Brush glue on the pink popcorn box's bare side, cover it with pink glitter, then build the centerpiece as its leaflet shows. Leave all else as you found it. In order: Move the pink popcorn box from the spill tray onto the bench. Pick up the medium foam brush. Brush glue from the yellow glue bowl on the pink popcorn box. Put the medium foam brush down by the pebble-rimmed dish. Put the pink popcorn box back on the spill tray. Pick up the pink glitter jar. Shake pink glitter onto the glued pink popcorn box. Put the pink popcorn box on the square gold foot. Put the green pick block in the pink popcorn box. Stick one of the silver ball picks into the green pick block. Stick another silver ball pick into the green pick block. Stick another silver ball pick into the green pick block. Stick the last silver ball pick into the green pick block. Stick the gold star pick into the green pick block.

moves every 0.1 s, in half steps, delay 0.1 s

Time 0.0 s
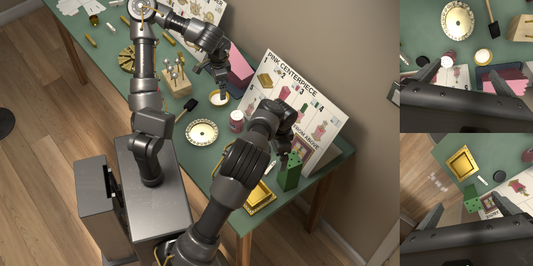C555 R543829456500600500476500597110e512739395 L498842542500600500476500597110e439755555

hold
R500498500 L500498500
R500492500e500492500 L500492500e500492500
R500482500e500482500 L500482500e500482500
R499472498e500472500 L499472498e500472500
R499466498e500464500 L499466498e500466500
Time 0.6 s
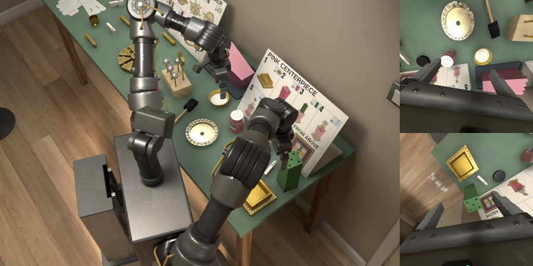C555 R543826456500600500476500597110e512736395 L498839542500600500476500597110e438752555

R499458498e500458500 L499458498e500458500
R500450500e500454500 L500450500e499454498
R500444500e497452497 L500444500e497450497
R500446500e496452500 L500446500e498452496
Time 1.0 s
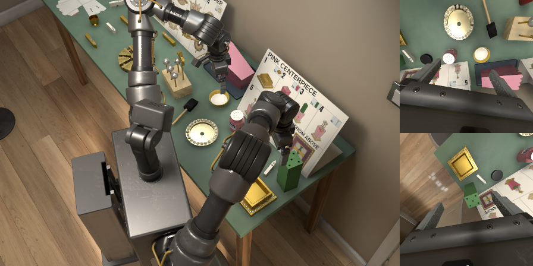C555 R543817456500600500476500597110e512727395 L498830542500600500476500597110e438743555

R499452498e498454501 L499452498e499454498
R500458500e500456500 L500456500e500456500
R500458500e502458499 L500458500e500456500
R500460500e502458499 L500458500e501458502
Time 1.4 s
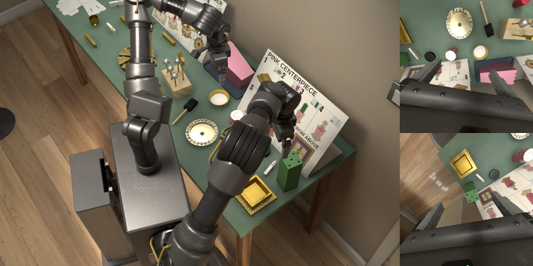C555 R543808456500600500476500597110e512720395 L497821542500600500476500597110e438736555

R500456500e500456500 L499456498e500456500
R499454498e498454501 L499454498e500454500
R499454498e500454500 L500456500e502454499
R499456498e500456500 L500454500e500456500
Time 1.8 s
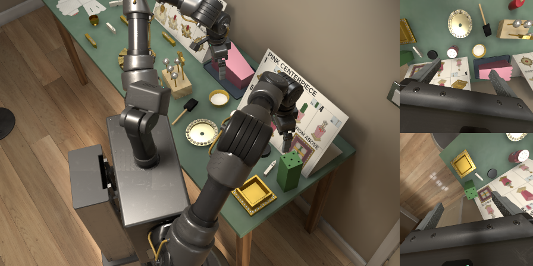C555 R543798456500600500476500597110e512709395 L497811542500600500476500597110e438724555

R500458500e500458500 L500456500e500458500
R500458500e500458500 L502458499e500458500
R500458500e501458502 L500460500e503458501
R500456500e500456500 L499456498e500456500
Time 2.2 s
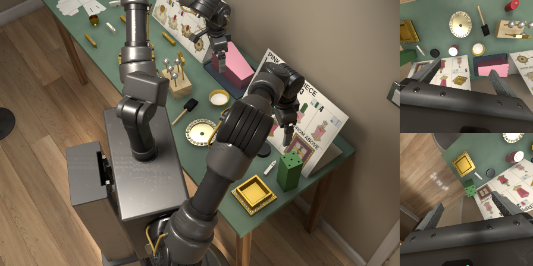C555 R543789456500600500476500597110e512700395 L498802542500600500476500597110e438716555

R500456500e500456500 L499456498e500456500
R500456500e500456500 L499454498e500456500
R499456498e500456500 L500454500e500456500
R499458498e502456499 L500458500e500456500
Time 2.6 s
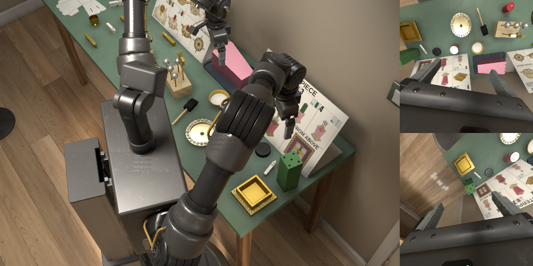C555 R543782456500600500476500597110e512693395 L497795542500600500476500597110e438709555

R500454500e500456500 L500456500e500456500
R500456500e500456500 L500456500e500456500
R500454500e500454500 L500454500e500456500
R499456498e500456500 L499456498e500456500
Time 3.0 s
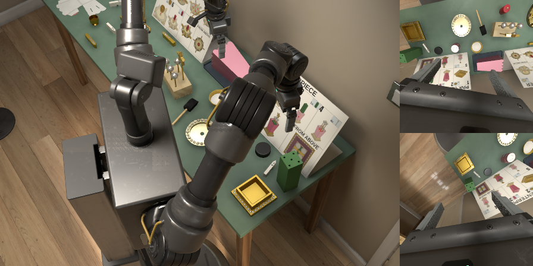C555 R543771456500600500476500597110e512682395 L498784542500600500476500597110e438698555

R500456500e500456500 L499458498e500458500
R502458499e500458500 L500458500e500458500
R500460500e500458500 L500458500e500458500
R500460500e502458499 L500460500e503458501
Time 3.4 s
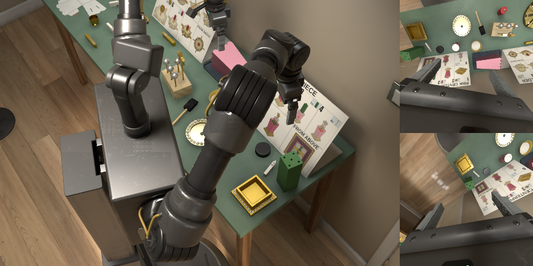C555 R543762456500600500476500597110e512673395 L497776542500600500476500597110e438689555

R499464498e504458500 L500464500e503460503
R499472498e505464502 L499472498e504466505
R499482498e503476501 L499482498e503478503
R500490500 L502490499
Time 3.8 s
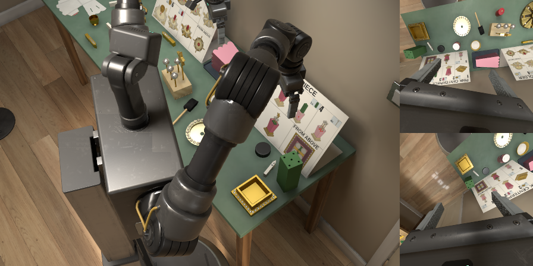C555 R542756456500600500476500597110e512666395 L497769542500600500476500597110e439682556

hold
hold
hold
hold
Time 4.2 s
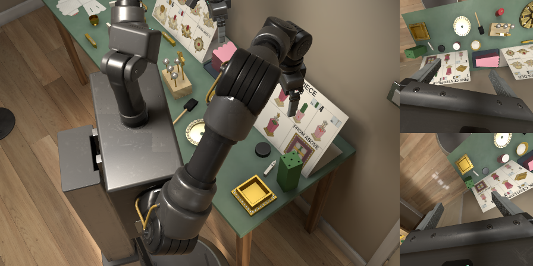C555 R543755456500600500476500597110e512666395 L498768542500600500476500597110e439682555

hold
L498498501
L496500506499498498500
L494500511499496498500
L490502517498496496500e478506505
L487502520498494496500e472508505
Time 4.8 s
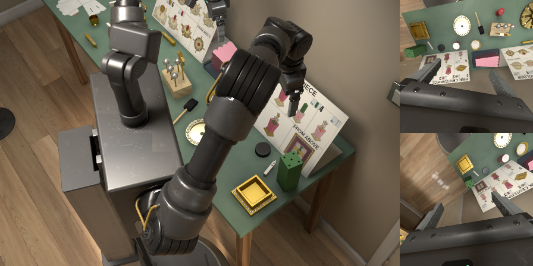C555 R543755456500600500476500597110e512666395 L497768543501600500474501597110e436683556

L484502524498492494500e464514508
L482506529495492493500e459520510
L479510532495492493500e453524512
L477514533495490493500e452530515
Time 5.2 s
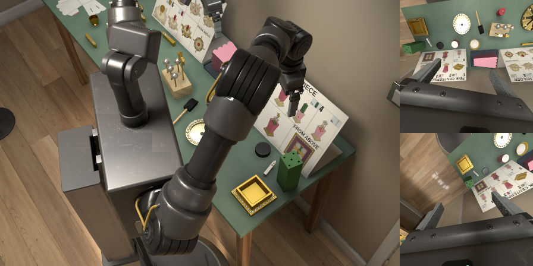C555 R543755456500600500476500597110e512666395 L493769549505600497469505595110e428687558

L474518532493490492500e450536516
L473524530492492490500e446542515
L474530528490492491500e451550518
L477538524490494491500e456556518
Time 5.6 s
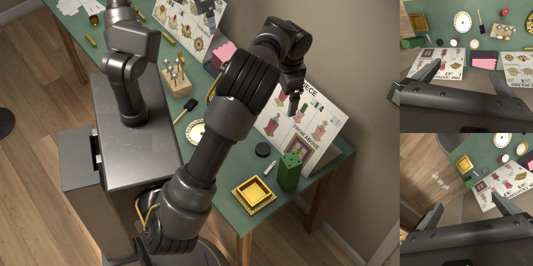C555 R543755456500600500476500597110e512666395 L489773555511599493464511593110e420693561

L480544521488496492500e460560518
L484550513488498492500e464568519
L490554506488498492500e473572519
L497560499486502493500e482576520
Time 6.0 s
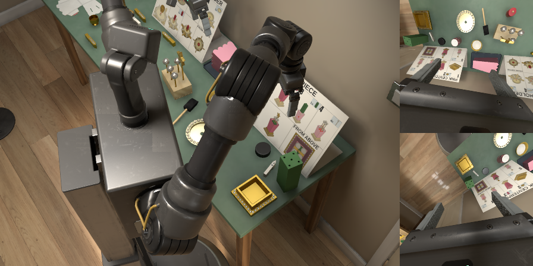C555 R542755456500600500476500597110e512666395 L485783559518597484463522590110e410709566

L503564492486506493500e493578520
L512564487489508494500e504578520
L520564479489512494500e515578520
L526562472490516496500e527574519
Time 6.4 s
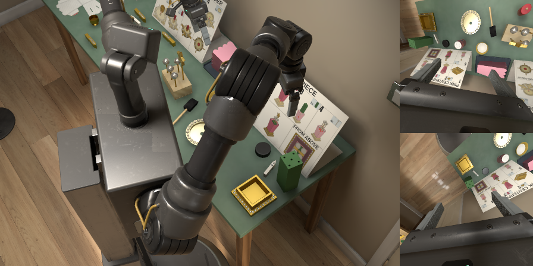C555 R542755456500600500476500597110e512666395 L486796557522594474468533589110e410725570

L532558468491518495500e534570519
L538554465494522496500e544560519
L542548466496524495500e554548515
L540544465499526498500e559540513
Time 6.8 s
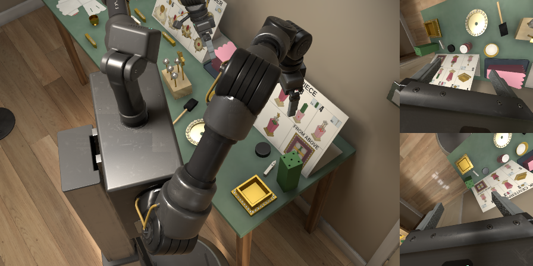C555 R542755456500600500476500597110e512666395 L493808551521591465482539590110e419738573

Re500500500 L540536466501526497500e562530509
L540530471506528498500e564520509
L543524478508530499500e570508508
L538520482511530500500e572498507
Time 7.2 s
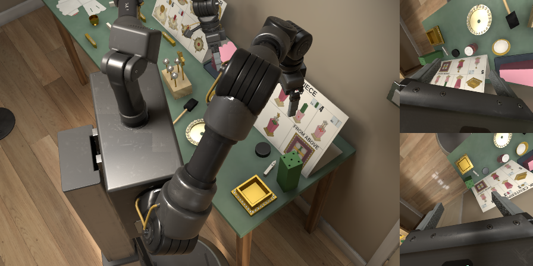C555 R542755456500600500476500597110e512666395 L501816545515592463500538593110e432743575

L536512492513528501500e568488503
Re500500500 L532508498515526500500e562480499
L528502506518524501500e559476496
L525496514520522501500e552470494
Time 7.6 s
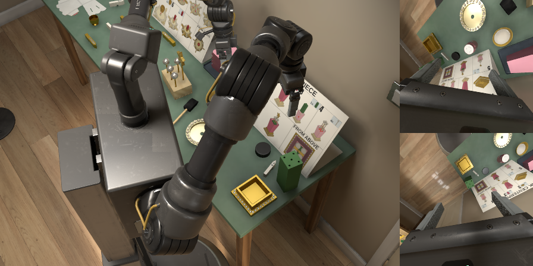C555 R543755456500600500476500597110e512666395 L508818544508595469518529594110e445739575

L521492520520522501500e548464491
L518488523520520501500e540460492
L517486526520518503500e539460491
L513484527519514503500e533462491
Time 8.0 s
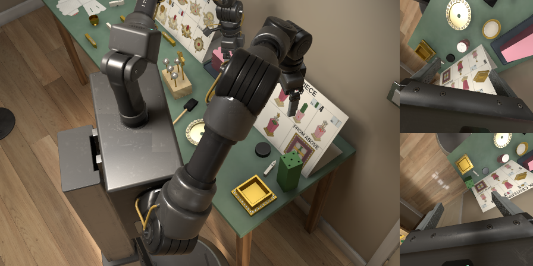C555 R543755456500600500476500597110e512666395 L512816548504598482532516593110e454731574

L510482530519512503500e527464491
L509480529516510502500e522464491
L506484526513508501500e516470491
L505484522512506502500e512474493
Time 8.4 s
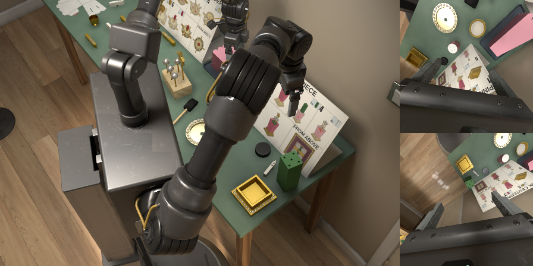C555 R543755456500600500476500597110e512666395 L514813553501600492539507592110e458726572

L503486518509506501500e510480494
L503490514507504501500e507482495
L501494508504502500500
L500496504
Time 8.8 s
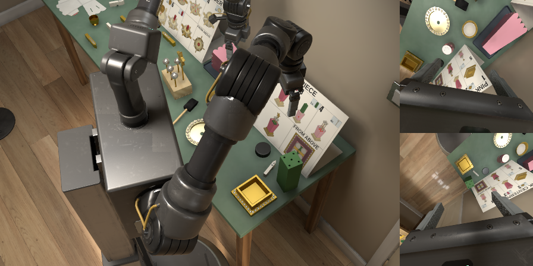C555 R543755456500600500476500597110e512666395 L515811557500600499543501590110e459721571

hold
L500500500
hold
hold
R488510496506512510460 L502510525502510499500
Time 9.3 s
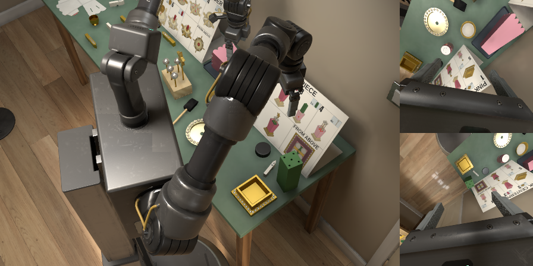C555 R543755456500600500476500597110e512666395 L515810558500600500543500590110e460721571

R475522491515524520460 L502522553502518499500
R462546487521534530460 L503536570500524500500
R457566485521540537460 L505546576501526502500
R455590484521542541463 L506556573500526500500e512538504
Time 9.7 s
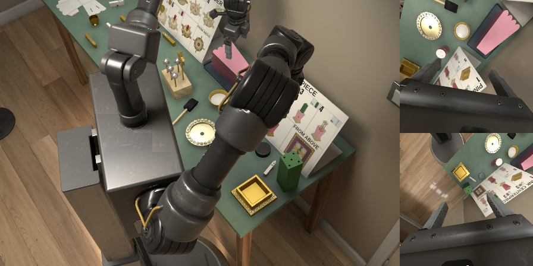C555 R538760455489599509490490599082e522668387 L515814567500600500552500585110e459723572

R455604486520542544500 L505562571502524499500e512548504
R456612488515538542500 L503568566502522499500e512552504
R459614489512534540500 L501572562502522499500e521548498
R461616490511528537500 L502574559502522499500e526550496
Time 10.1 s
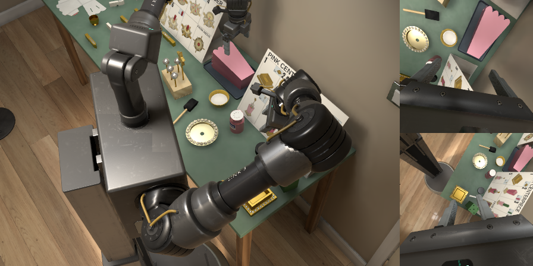C555 R528783452464589530527479594045e550692373 L517828583500600500568500573110e463734572

R465618488508526536500 L501576556502520499500e528554495
R469614489505524535500 L502576553502518499500
R471618488505522533500 L502576549500516500500
R474618489505520533500e534658467 L504564542500514500500
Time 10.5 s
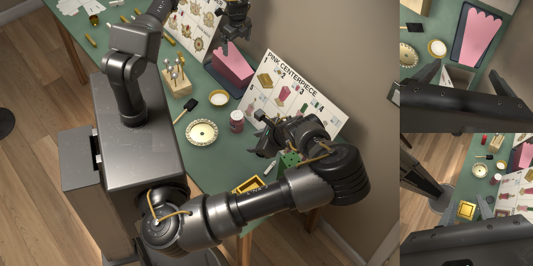C555 R521804450451577541546483587045e559712369 L517842593500600500576500565110e468742571

R475616491504518531500 L504550531501512497500
R475614491503516529500 L500528517
R477604490502514525500e495640472
R479586491502510521500e489618472 L498500501
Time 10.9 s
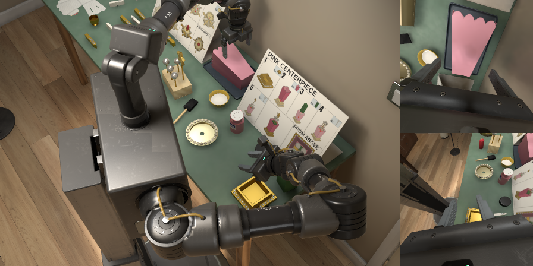C555 R516830448440563550561495579045e564750362 L517853600500600500582500558110e474750568

R486564493502508516500
R495534498
R497512499499502503500
hold
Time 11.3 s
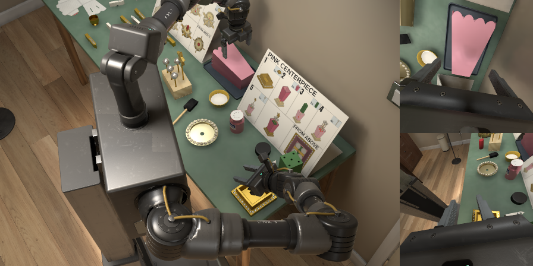C555 R513842447437556553565500576045e562762359 L517853599500600501581499558110e474750568

hold
hold
hold
R500500500
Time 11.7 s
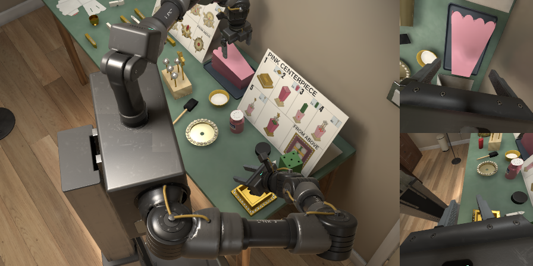C555 R513842447437557553565500576045e562761359 L517853600500600500581499558110e474750568

hold
hold
L499498498
L499498498
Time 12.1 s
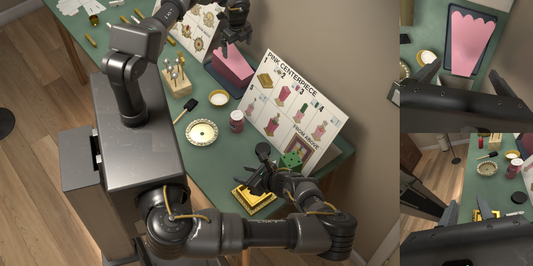C555 R513842447437557553565500576045e562761359 L517853600500600500581499558110e474750568

hold
hold
L501528497
L500556496
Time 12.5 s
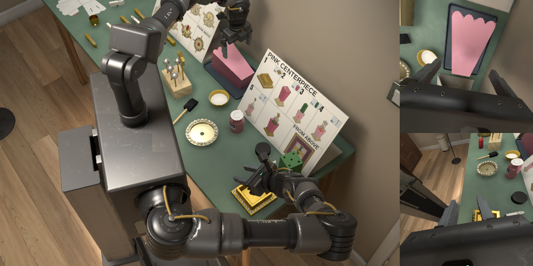C555 R513842447437557553565500576045e562761359 L517853599501600501581499558110e474750568

L498580496499500503500
L500588496
L500582496
L499568498
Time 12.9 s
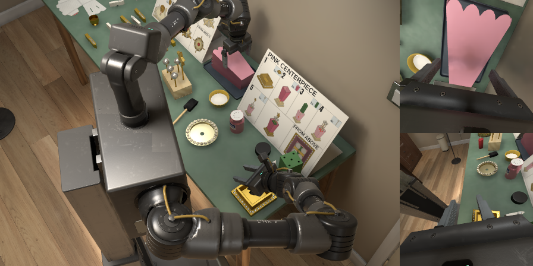C555 R513842447437557553565500576045e562761359 L517871598499600500581501558110e481765561

L498554501
L497544499
L500526500
L502510499
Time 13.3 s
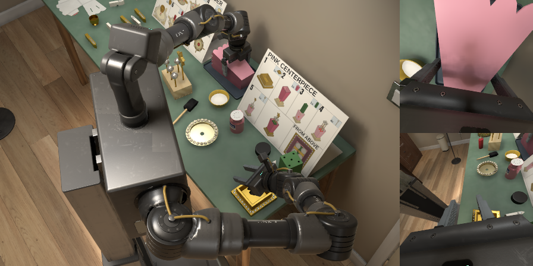C555 R513842447437557553565500576045e562761359 L517880598499600500581501558110e485775556

hold
hold
hold
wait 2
L499500503
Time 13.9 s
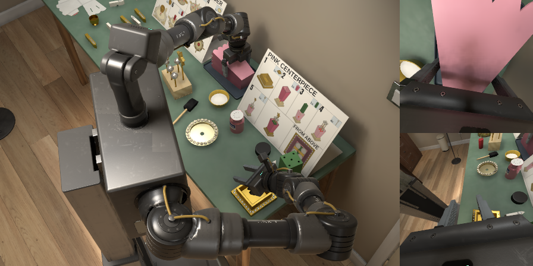C555 R513842447437557553565500576045e562761359 L517880598499600500581501558110e485775555

hold
hold
hold
L500500500500500500473
hold
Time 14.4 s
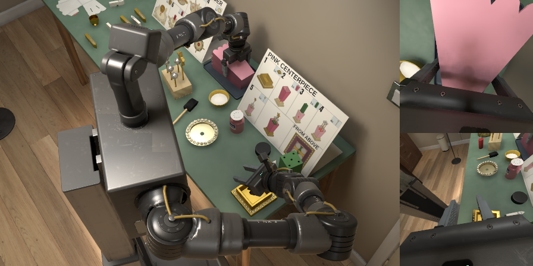C555 R513842447437557553565500576045e562761359 L517881599499600500581501558110e485775555

hold
hold
hold
hold
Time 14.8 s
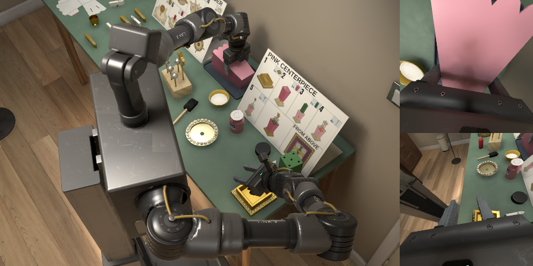C555 R513842447437557553565500576045e562761359 L517881599499600500581501558086e485775555

hold
L499500498500500500495
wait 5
L500470500499500498500
L500438500
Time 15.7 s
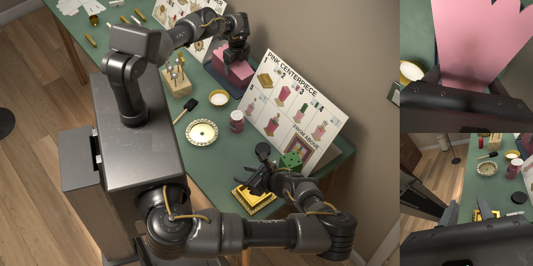C555 R513842447437557553565500576045e562761359 L517880598499600500581501558086e484773557

L497406499
L490392491500502500500
L483382479500510500500
L477386460498520501500e425404539
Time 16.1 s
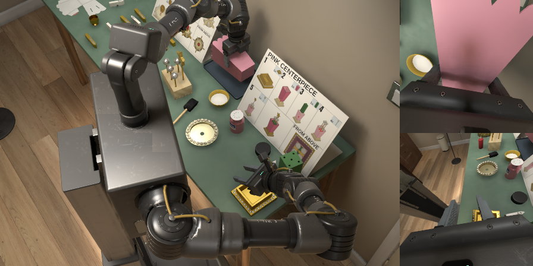C555 R513842447437557553565500576045e562761359 L516861598501600501582499557086e472753568

L470416430498540501500
L464448405498558501500
L460474391498568501500
L463482388498570501500
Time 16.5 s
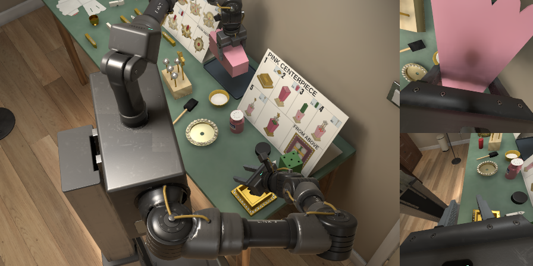C555 R513842447437557553565500576045e562761359 L510846583501600500596499529086e457742573

L466490389498570501500
L468492390500570500500
L470496394500572500500
L473498396500572500500
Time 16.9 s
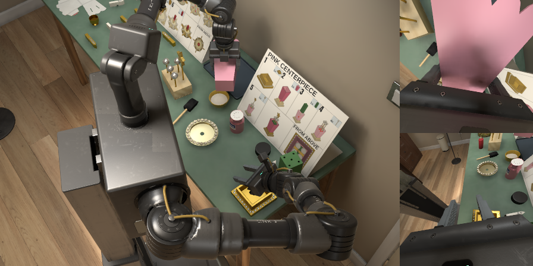C555 R513842447437557553565500576045e562761359 L503844561501600500598499480086e453742574

L477504399499570503500
L480506402499568503500
L483508404498570501500
L483508404500570500500
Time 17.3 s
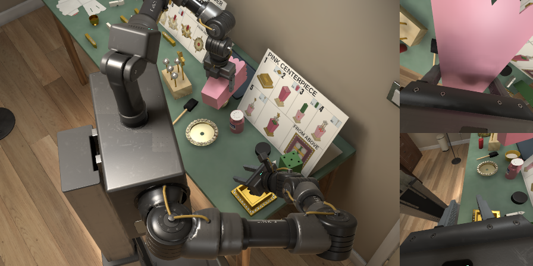C555 R513842447437557553565500576045e562761359 L498845540500600500576500435086e460743573

L483508405500568500500
L483508404500570500500
L483510404500570500500
L481512404500568500500
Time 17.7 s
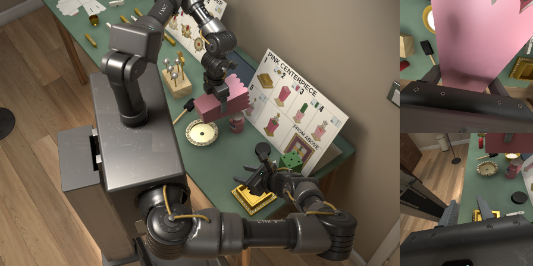C555 R513842447437557553565500576045e562761360 L495846521501600500536500407086e475747568

L481522404498570501500
L481532406498570501500e597548435
L480548407500570500500e597564424
L478562409500568500500e584580414
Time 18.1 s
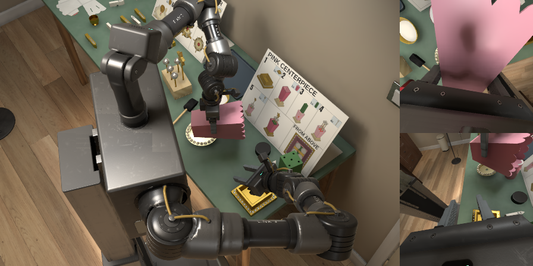C555 R513842447437557553565500576045e562761359 L491852502500600500487500401086e495758555

L478574414500564500500e562592414
L480580424500558500500e540592423
L487576451499538498500e506576452
L493568477499518498500
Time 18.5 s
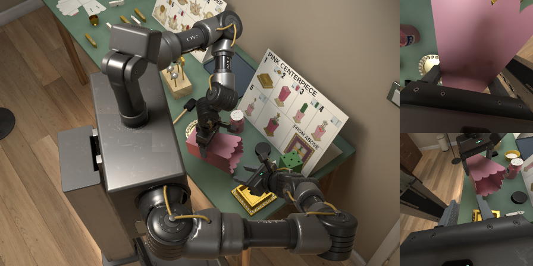C555 R513842447437557553565500576045e562761359 L487865486500600500449500414086e503772541

L498560494
L500552500
L501530502
hold
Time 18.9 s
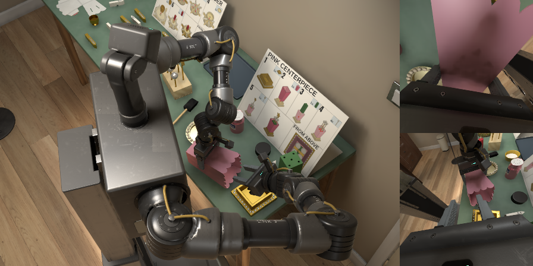C555 R513842447437557553565500576045e562761360 L486879484500600500442500418086e499783539

hold
hold
hold
L498502501
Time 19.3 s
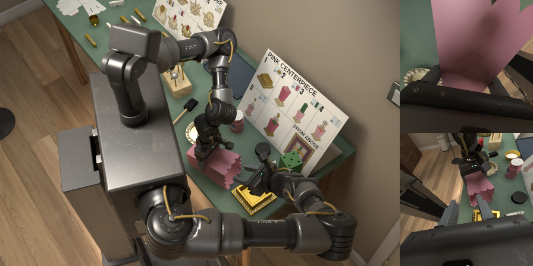C555 R513842447437557553565500576045e562761360 L487879483501600500442500418086e499783540

L500506500
L499508498
L499508498
L499508498
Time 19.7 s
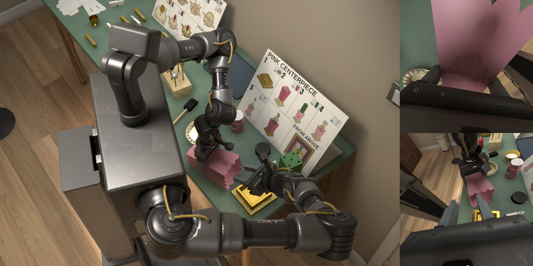C555 R513842447437557553565500576045e562761360 L486881483501600500442500418086e498784539

L500510500501500502500
L500510500
L500500500500500500500
hold
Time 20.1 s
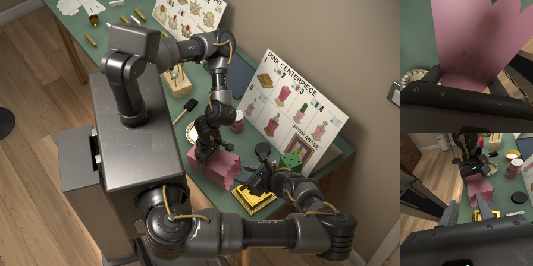C555 R513842447437557553565500576045e562761360 L486882483500600500442500418086e498784539

hold
hold
hold
hold
